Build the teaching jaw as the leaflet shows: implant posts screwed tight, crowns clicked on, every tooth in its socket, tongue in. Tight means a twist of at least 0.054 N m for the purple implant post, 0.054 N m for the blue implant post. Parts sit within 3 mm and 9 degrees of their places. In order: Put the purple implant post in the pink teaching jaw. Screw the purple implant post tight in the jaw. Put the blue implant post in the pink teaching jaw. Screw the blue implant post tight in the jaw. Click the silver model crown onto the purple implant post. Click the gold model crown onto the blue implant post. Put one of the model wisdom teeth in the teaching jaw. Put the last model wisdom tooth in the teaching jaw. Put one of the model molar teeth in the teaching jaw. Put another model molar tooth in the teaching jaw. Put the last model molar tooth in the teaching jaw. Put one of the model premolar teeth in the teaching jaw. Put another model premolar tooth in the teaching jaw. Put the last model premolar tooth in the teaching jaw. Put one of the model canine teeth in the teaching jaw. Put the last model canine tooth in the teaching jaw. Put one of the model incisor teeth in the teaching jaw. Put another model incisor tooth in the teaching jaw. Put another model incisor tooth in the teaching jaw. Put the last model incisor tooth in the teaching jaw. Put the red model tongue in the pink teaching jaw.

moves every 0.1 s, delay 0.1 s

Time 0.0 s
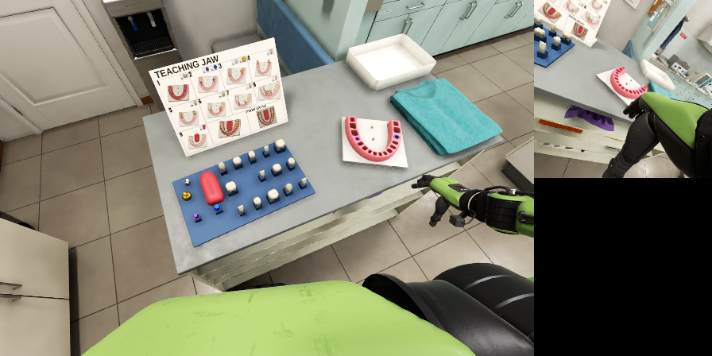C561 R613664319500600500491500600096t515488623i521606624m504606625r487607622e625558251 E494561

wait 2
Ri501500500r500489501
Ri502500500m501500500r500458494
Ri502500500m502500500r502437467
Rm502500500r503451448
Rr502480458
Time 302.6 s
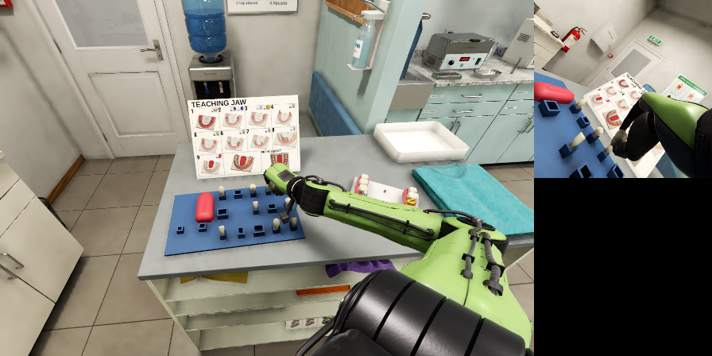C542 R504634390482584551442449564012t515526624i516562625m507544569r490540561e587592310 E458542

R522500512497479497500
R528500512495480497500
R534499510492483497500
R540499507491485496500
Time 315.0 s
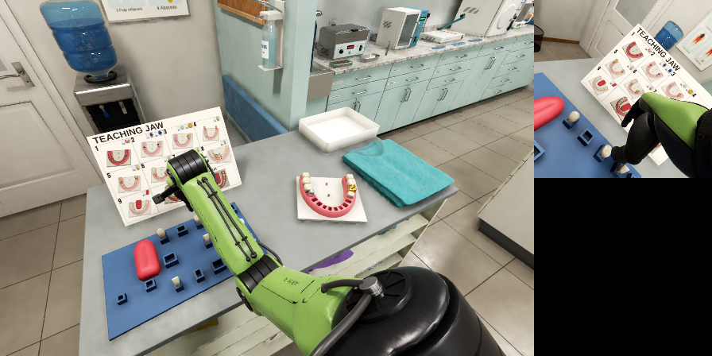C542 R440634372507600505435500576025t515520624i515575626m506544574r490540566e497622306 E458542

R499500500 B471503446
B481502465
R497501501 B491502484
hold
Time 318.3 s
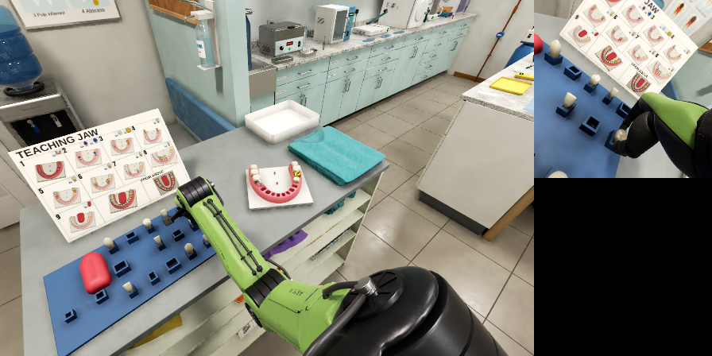C542 R440653372505600504436500577011t515528625i515564626m506544573r490540566e502626301 E458542

Rm500500497r500500497
R500499500m500500497r500500497
R500496500
R500492500
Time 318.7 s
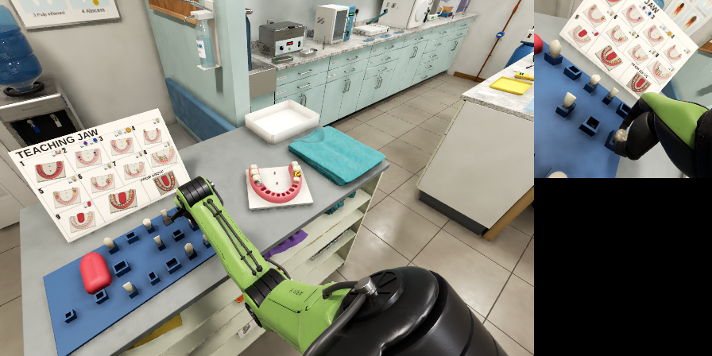C542 R440653372506600504436500577011t515528624i516564626m506544570r490540562e501626301 E458542

R500490500m500500499r500501499
R500490500
R500490500
R500489500
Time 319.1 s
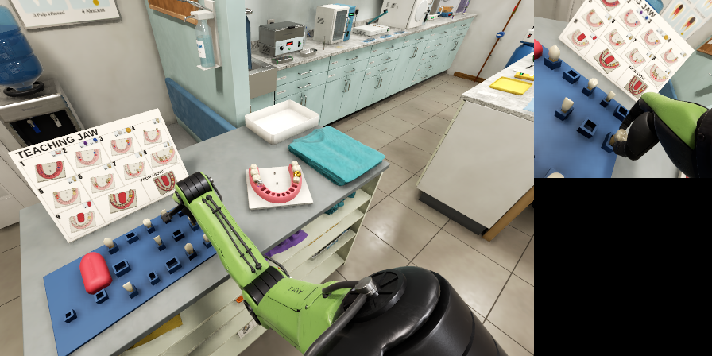C542 R440649372506600504436500577011t515528624i516564626m506544569r490541561e501626302 E458542

R500484500
R500476500
R500469500500500500500
R500468499
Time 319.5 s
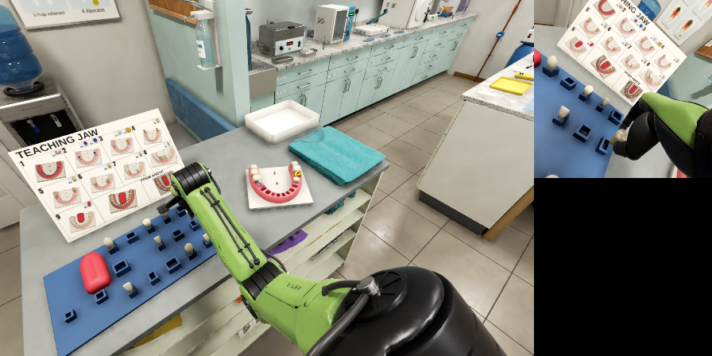C542 R440639372506600505437500577011t515528624i516564626m506544569r490541561e499623304 E458542

R500478500
hold
hold
hold
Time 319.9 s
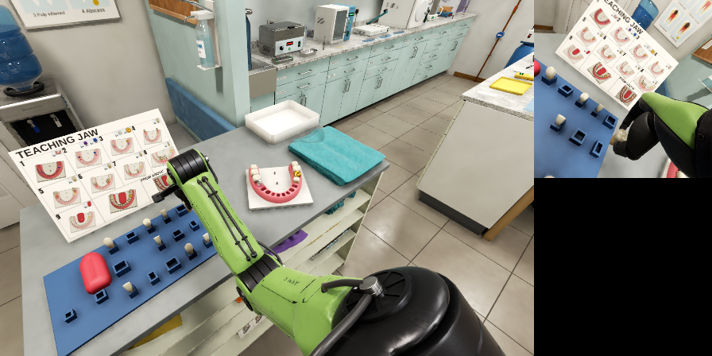C542 R440633372506600505437500577011t515528624i516564626m506544569r490541561e497621306 E458542

hold
R518500508498508499500
R537500518497517499500
R549501523496522499500
R554500525496525498500
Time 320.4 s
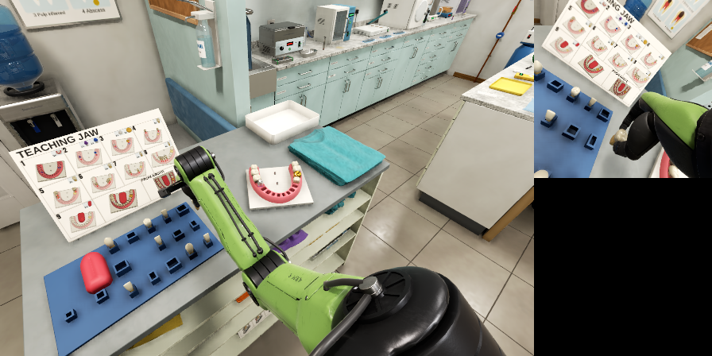C542 R448634376507600502447503585011t515528624i516564626m506544569r490541561e502621309 E458542

R557499525496527498500
R557500524497528498500
R559500522498529498500
R560500522498529498500t501504499
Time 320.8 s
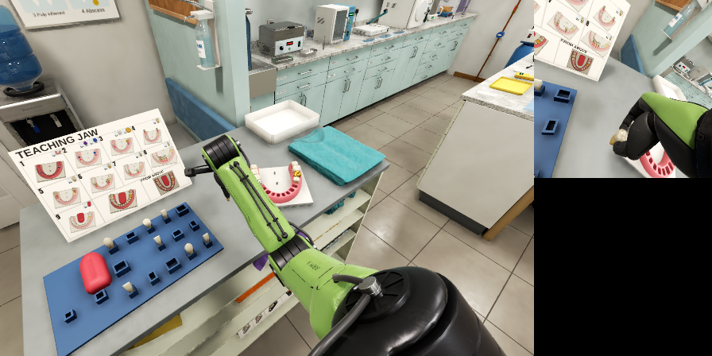C542 R475634387508599492489509599011t515528624i516564626m506544569r490541561e519618319 E458542

R560500521499529497500
R560499520500529497500
R560499518500530497500
R560499517501531497500
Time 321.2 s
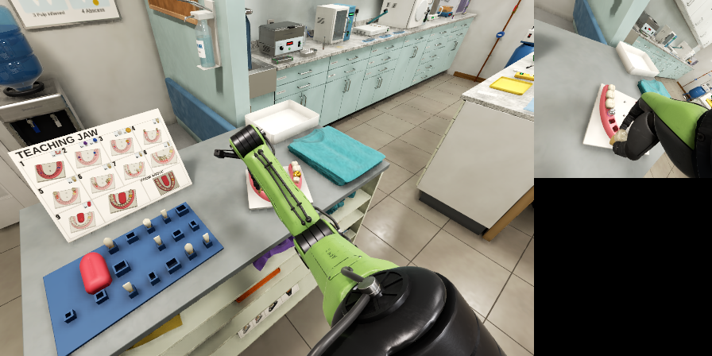C542 R500634395507599487533510594011t515528624i516564626m506544569r490541561e532612325 E458542

R561499516502531497500
R561500515503530497500
R560500512504530497500
R558499509504529497500
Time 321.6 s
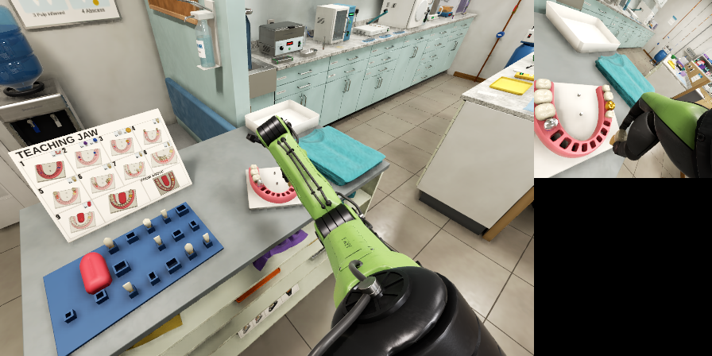C542 R526634403504599487572506569011t515528624i516564626m506544569r490541561e542605329 E458542

R551499506504525497500
R541499504504520498500
R523499501503512498500
R508499499
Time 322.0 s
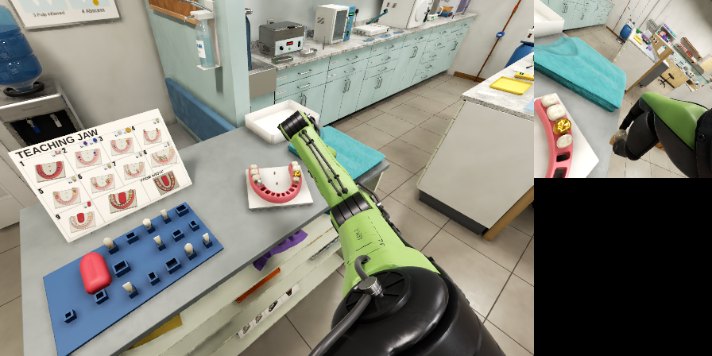C542 R545634406503600492591501540011t515528624i516564626m506544569r490541561e547600331 E458542

hold
R499500499
hold
hold
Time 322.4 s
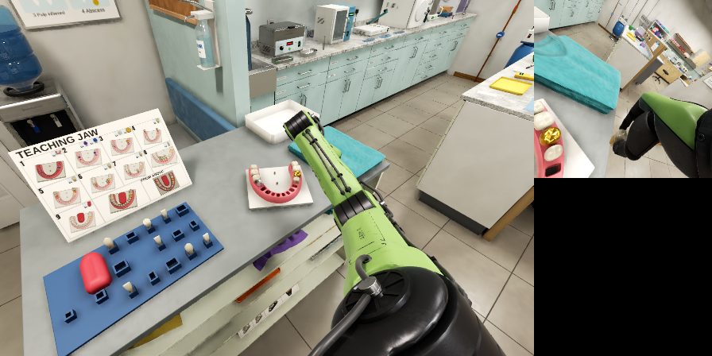C542 R546634405504600492592500539011t515528624i516564626m506544569r490541561e548600331 E458542

hold
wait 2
B500500505
B499500518
R498500500 B499500536
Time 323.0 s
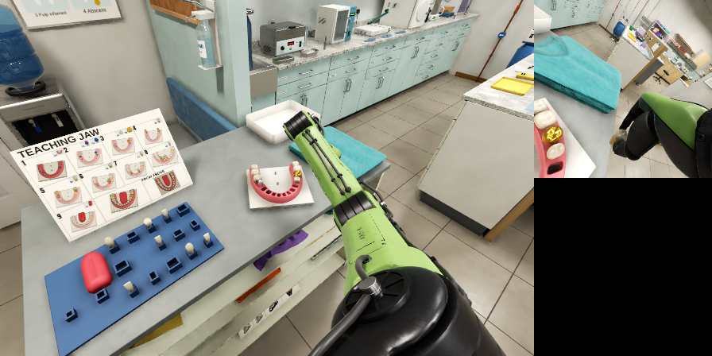C542 R546634405504600492592500540011t515528624i516564626m506544569r490541561e548600331 E458542

R497500500500500500500 B499500551
B498500560
B498500561
R500499499 B498500555
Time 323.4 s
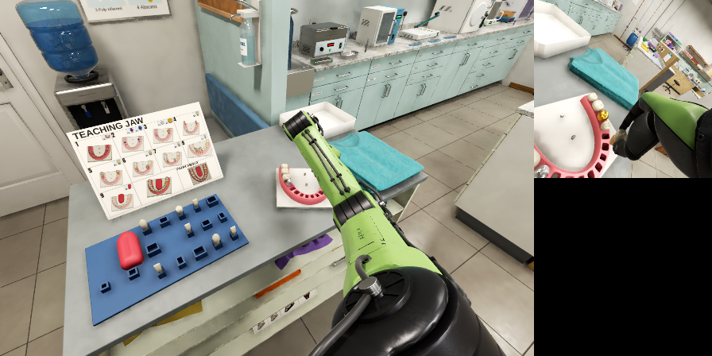C542 R546634405503600492592500540011t515528624i516564626m506544569r490541561e548601331 E458542

B499500542
R501500500 B499500524
R502500500
hold
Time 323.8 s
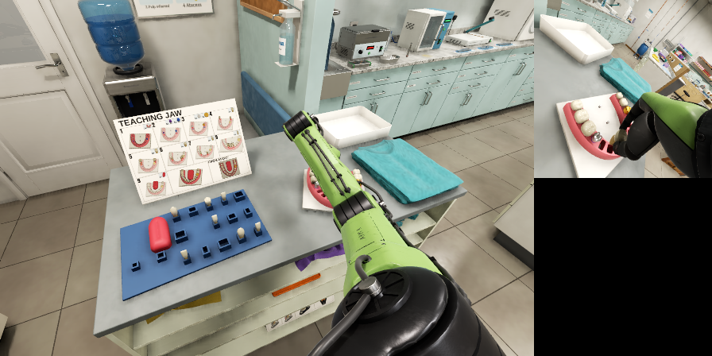C542 R546634405504600492592500540011t515528624i516564626m506544569r490541561e548601331 E458542

hold
hold
hold
R501510501500501500500
